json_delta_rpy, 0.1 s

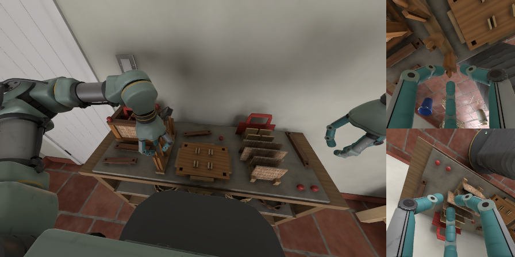R 376 -377 264, 0 0 -100, 0 100 0, 22, tips 0 -24 146, 14 8 145, -14 8 145. L 371 182 171, 0 0 -100, 1 -100 0, 31, tips 0 27 145, 19 -10 144, -18 -11 144. Base. Camera 105 10 568, 69 9 -72, 13 -99 0

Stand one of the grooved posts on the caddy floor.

{"right": {"grip": 0.05, "thumb": {"thumb_x": 0.0, "thumb_y": 8.4, "thumb_z": -4.2}, "index": {"index_x": -10.4, "index_y": -6.6, "index_z": -5.8}, "middle": {"middle_x": 10.4, "middle_y": -6.6, "middle_z": -5.8}}, "left": {"position": {"x": -0.8, "y": 1.3, "z": -6.5}, "grip": 0.29, "thumb": {"thumb_x": 0.0, "thumb_y": 0.5, "thumb_z": 0.9}, "index": {"index_x": 2.4, "index_y": -2.0, "index_z": 1.6}, "middle": {"middle_x": -2.6, "middle_y": -1.8, "middle_z": 1.6}}}
